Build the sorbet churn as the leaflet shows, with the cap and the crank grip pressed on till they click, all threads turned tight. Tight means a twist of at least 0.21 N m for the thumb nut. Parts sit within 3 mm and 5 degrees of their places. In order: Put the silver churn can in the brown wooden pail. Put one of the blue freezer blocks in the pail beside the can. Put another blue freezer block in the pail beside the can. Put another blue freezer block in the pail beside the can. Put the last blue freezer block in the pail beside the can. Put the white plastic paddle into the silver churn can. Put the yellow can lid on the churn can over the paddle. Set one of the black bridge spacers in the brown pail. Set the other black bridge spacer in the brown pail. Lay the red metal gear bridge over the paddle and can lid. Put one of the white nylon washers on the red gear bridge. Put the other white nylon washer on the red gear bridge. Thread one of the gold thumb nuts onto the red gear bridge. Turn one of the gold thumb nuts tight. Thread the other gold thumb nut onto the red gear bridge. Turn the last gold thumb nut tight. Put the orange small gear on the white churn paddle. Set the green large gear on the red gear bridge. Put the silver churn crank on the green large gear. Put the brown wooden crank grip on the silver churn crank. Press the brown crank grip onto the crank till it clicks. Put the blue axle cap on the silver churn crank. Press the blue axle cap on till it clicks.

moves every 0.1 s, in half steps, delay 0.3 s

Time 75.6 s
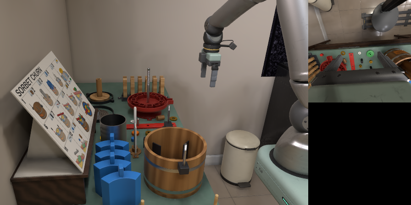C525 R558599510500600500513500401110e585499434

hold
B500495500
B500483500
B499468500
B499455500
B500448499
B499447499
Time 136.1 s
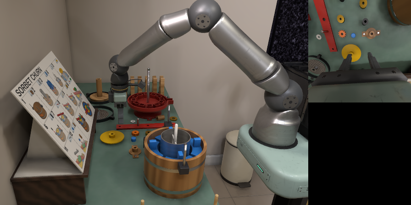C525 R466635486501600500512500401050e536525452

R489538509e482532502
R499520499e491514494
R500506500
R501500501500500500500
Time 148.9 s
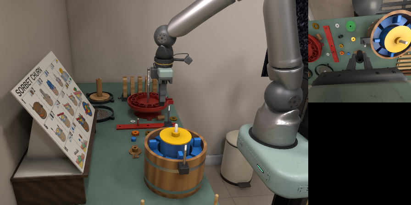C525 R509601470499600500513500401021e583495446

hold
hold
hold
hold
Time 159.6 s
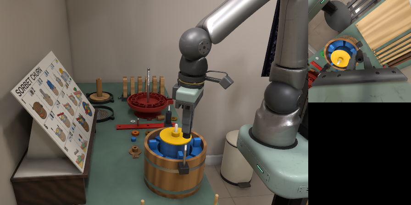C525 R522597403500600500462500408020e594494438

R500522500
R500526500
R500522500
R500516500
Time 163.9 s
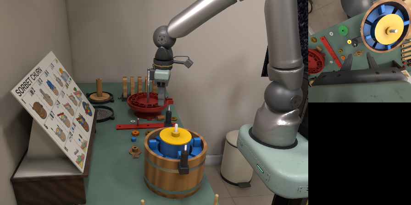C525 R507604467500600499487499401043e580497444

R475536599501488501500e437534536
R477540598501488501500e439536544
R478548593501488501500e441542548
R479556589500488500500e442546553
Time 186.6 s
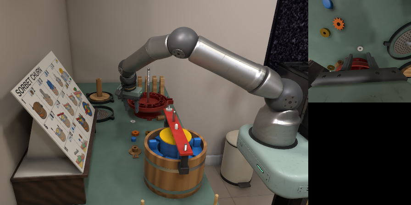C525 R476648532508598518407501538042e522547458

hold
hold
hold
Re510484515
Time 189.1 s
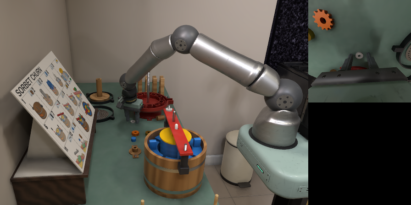C525 R477663535508598519407500538042e527549478

R500500500500500500460
hold
R500500500
hold
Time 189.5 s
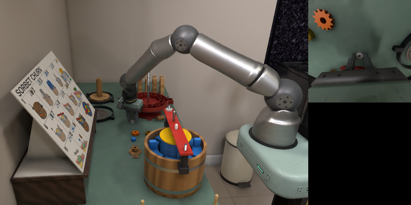C525 R477663535508598519407500538023e527549478

hold
R500478500
R501454496
R507434482
R511422463
R519420443
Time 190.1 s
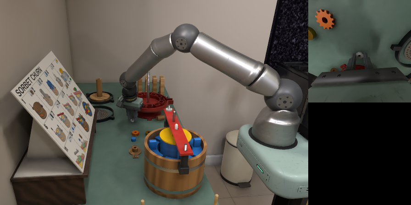C525 R477659535508598519407500538023e527547478

R525428432
R526436425e541432453
R528440418
R531444415
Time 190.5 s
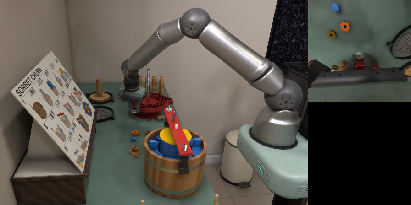C525 R480643525507598520407500538023e533534471

R529450414
R529452414
R531454412
R532456411
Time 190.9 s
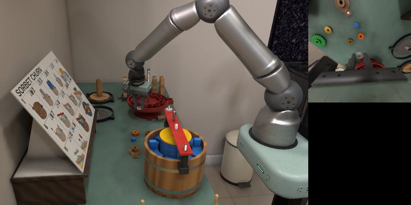C525 R487630507507598520407500538023e543519459

R531456412
R529456411
R531458409
R531458409
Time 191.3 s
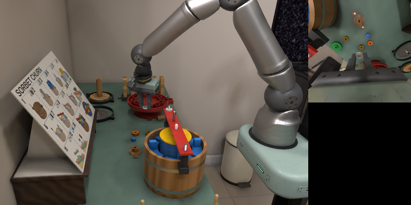C525 R494619487508598520407500538023e554509448

R532456411
R532456411
R529458411
R529458411
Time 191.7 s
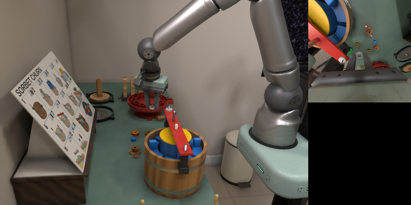C525 R500610467508598520407500538023e567502441

R532458411
R532458411
R531460409
R531464406
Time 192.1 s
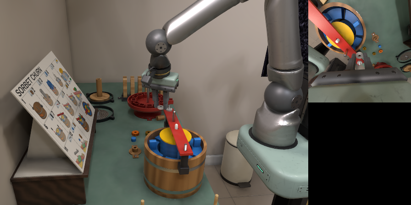C525 R507600447508598520407500538023e580497439

R531468406
R532474405
R533484406
R531508415
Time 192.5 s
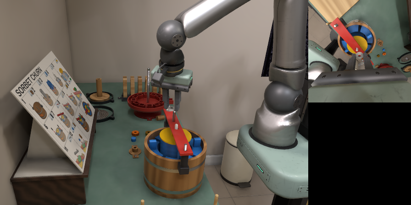C525 R514591426508598520407500538023e588495438

R524532431
R512542459
R506538486
R501522499
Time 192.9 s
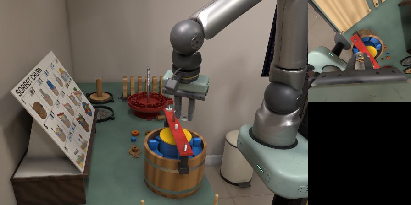C525 R521591406508598520407500538023e589495435

hold
hold
R500516500
R500532500
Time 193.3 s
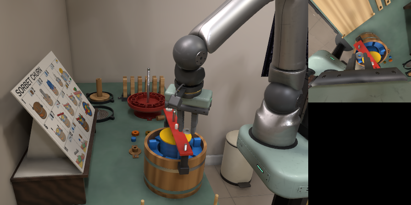C525 R523597403508598519407500538023e587496431

R500538500
R500536500
R500530500
R500522500
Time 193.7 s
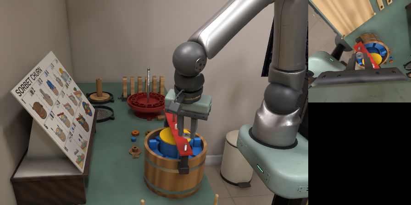C525 R523602403508598520407500538023e585497430

R499520499
R500522500
R500522500
R500516500
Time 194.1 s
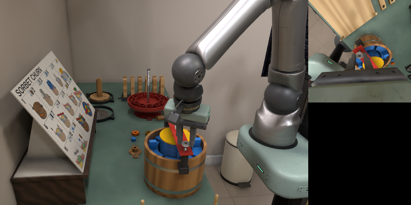C525 R523608403508598519407500538023e583498428

R500508500
hold
hold
R500502500500500500519
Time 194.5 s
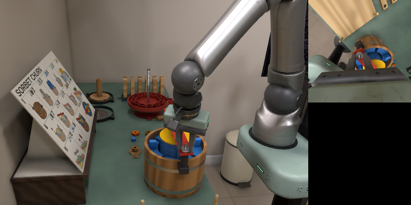C525 R523612403508598519407500538023e581499426

hold
hold
hold
hold
hold
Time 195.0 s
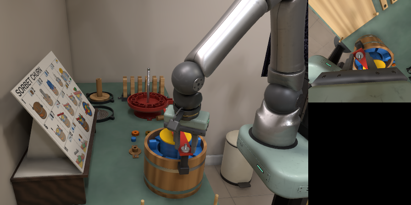C525 R523612403508598519407500538042e580499426

R500478500
R499456504500502500506
R500442520499502501500
R497438540496502501500
R498454568494504503500
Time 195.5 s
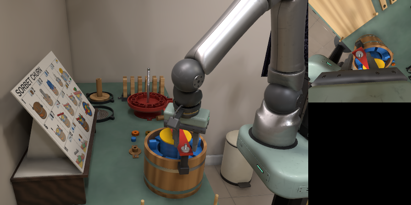C525 R522609403508598519407500538042e581499427

R498476591494506503500
R496490600492506503500
R495496602490506504500
R495500599490506504500
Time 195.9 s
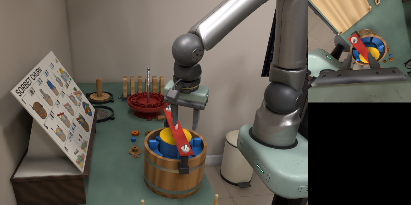C525 R522598414506599516409500540048e589495435

R496504600490506504500
R495506602493506504500
R495508602493506504500
R495514599493506504500
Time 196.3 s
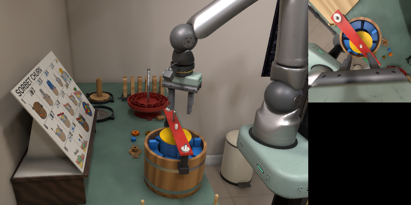C525 R521597437504600508410500545048e595493444

R494520598492506506500
R492532593492506506500
R491544589492508506500
R486558579492508506500
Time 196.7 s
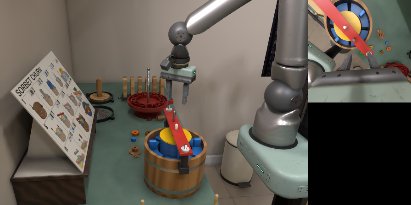C525 R520600459501600501413500549048e596493448

R486572568492508506500
R485584552490508507500
R485592538492506509500
R485598521492506509500
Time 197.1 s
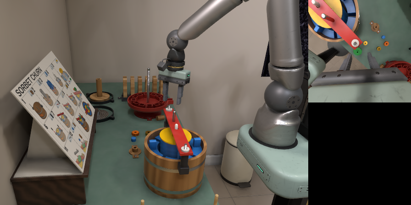C525 R518611478497600494416500554048e585495449

R484598507493506507500
R486594497493506504500
R489586492493506504500
R491566492
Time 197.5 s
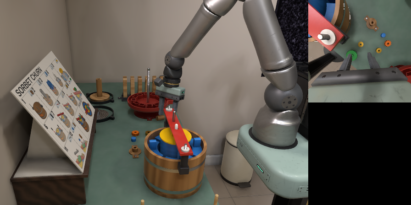C525 R514632485491599487419500558048e566502455

R494544492
R497522494
hold
hold
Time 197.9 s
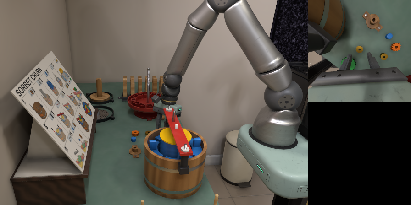C525 R512649484488598484421501561048e552512463

hold
R497516497499500501500
R494532494
R493542493
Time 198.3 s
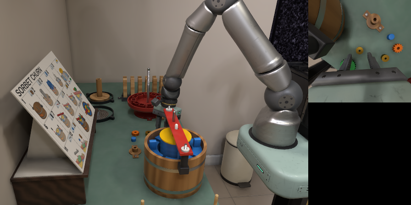C525 R512651484488598484421500561048e551513465

R494544492
R496536493
R497524497
R499512499
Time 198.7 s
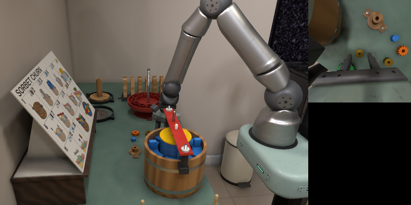C525 R511658482487598483421500561048e547517468

R499504499
hold
R500500500500500500460
R500500500500500500460
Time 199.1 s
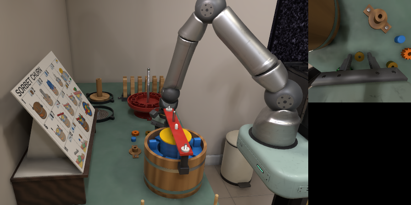C525 R510663482487598483421500561048e544521471

R500500500500500500466
hold
hold
hold
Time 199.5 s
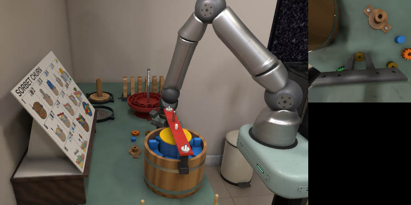C525 R510663482487598483420500561029e544521471

R500478500
R500452500
R501428499
R500410500500498500500
R500404500500492500500
R501410499500482500500
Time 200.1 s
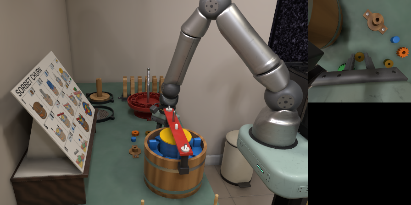C525 R510655482487598483421500561029e547518468

R504418496501462499500
R504426493501446499500
R504426490500438500500
R506424489499436499500
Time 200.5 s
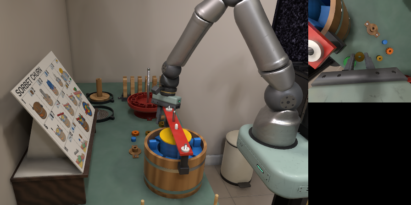C525 R510635481489598482414499552029e559507459

R507436487499438499500
R504452490500438500500
R504458493500438500500
R506458491500438500500
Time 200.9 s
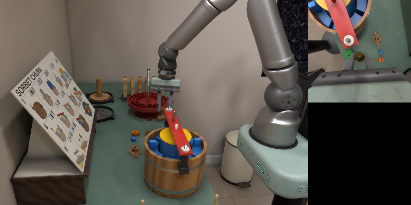C525 R512618479498598479400500507029e569501456

R506456491500438500500
R506454491500438500500
R506452489499440499500
R506452489499440499500
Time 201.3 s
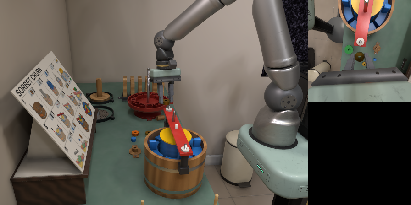C525 R513609477508598481409500459029e574499455

R506450489500438500500
R506448489500438500500
R506448489500438500500
R504450490500438500500
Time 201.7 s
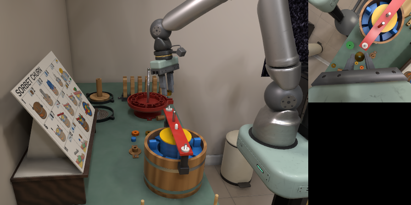C525 R514598475516598487438500422029e578497454

R504454490500438500500
R503458491500438500500
R503464491501438499500
R503470491501440499500
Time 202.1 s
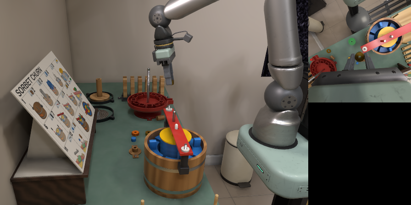C525 R515586473520598496481500402029e584495452

R501474493500440500500
R501478493500438500500
R501484493500438500500
R500490494500438500500
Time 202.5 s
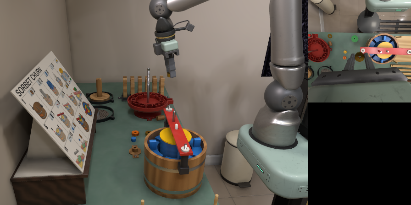C525 R516579471520598506529500404029e588494451

R500496494500438500500
R500500494500438500500
R500504494500438500500
R499510496500438500500
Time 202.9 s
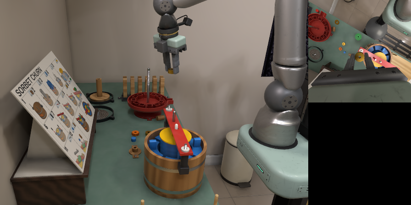C525 R516576470515598515570500429029e593493450

R497516497500438500500
R499520496500438500500
R499524496500438500500
R497528497500438500500
